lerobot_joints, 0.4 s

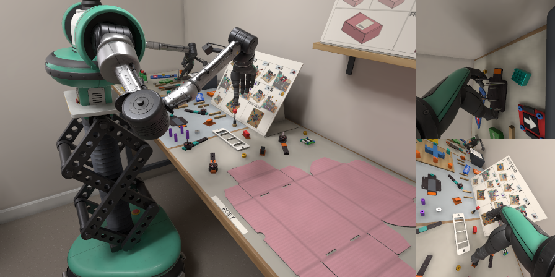R joints -8 61 31 118 92 -86 -33, 383 -359 184, 1 0 -100, 64 77 1, 96, tips 15 -12 123, 21 106 124, 4 106 125, -13 107 122, -28 104 102. L joints 69 37 -69 44 23 -80 47, 591 518 34, -39 40 -83, -71 -70 0, 75, tips 15 3 124, 24 -95 125, 6 -78 125, -10 -41 58, -21 -40 53. Torso joints 297. Base. Camera -142 -1081 494, 44 77 -47, 87 -50 -1
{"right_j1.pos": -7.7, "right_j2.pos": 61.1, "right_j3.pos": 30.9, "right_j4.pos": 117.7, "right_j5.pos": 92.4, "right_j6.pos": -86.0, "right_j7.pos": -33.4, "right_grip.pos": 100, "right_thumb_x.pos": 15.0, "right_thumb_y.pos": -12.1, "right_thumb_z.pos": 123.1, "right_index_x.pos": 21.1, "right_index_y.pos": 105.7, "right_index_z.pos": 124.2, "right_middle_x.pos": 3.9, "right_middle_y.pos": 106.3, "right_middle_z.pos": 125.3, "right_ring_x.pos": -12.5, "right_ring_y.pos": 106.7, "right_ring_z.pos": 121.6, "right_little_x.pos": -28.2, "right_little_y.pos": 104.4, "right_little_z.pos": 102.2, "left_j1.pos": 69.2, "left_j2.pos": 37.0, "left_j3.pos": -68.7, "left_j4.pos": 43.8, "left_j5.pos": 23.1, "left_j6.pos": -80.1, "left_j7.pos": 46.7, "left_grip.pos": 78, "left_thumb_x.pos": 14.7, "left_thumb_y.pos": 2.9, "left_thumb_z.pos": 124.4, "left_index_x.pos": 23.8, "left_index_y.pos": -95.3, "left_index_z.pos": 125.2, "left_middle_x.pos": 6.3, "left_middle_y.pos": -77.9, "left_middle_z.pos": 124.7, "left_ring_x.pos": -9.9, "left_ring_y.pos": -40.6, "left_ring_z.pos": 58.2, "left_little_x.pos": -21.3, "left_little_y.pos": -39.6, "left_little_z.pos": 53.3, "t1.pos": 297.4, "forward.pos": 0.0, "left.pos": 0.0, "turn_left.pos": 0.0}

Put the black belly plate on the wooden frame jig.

{"right_j1.pos": -7.8, "right_j2.pos": 61.0, "right_j3.pos": 31.0, "right_j4.pos": 117.8, "right_j5.pos": 92.4, "right_j6.pos": -86.1, "right_j7.pos": -33.4, "right_grip.pos": 100, "right_thumb_x.pos": 14.9, "right_thumb_y.pos": -12.0, "right_thumb_z.pos": 123.1, "right_index_x.pos": 21.1, "right_index_y.pos": 105.6, "right_index_z.pos": 124.3, "right_middle_x.pos": 3.9, "right_middle_y.pos": 106.3, "right_middle_z.pos": 125.3, "right_ring_x.pos": -12.6, "right_ring_y.pos": 106.7, "right_ring_z.pos": 121.6, "right_little_x.pos": -28.2, "right_little_y.pos": 104.3, "right_little_z.pos": 102.2, "left_j1.pos": 66.8, "left_j2.pos": 53.3, "left_j3.pos": -67.4, "left_j4.pos": 72.5, "left_j5.pos": 28.1, "left_j6.pos": -83.1, "left_j7.pos": 45.7, "left_grip.pos": 61, "left_thumb_x.pos": 15.4, "left_thumb_y.pos": -12.4, "left_thumb_z.pos": 125.9, "left_index_x.pos": 22.8, "left_index_y.pos": -84.8, "left_index_z.pos": 126.2, "left_middle_x.pos": 6.3, "left_middle_y.pos": -76.5, "left_middle_z.pos": 124.4, "left_ring_x.pos": -9.8, "left_ring_y.pos": -41.9, "left_ring_z.pos": 56.2, "left_little_x.pos": -21.2, "left_little_y.pos": -40.5, "left_little_z.pos": 51.9, "t1.pos": 297.5, "forward.pos": -0.1, "left.pos": 0.0, "turn_left.pos": 0.0}
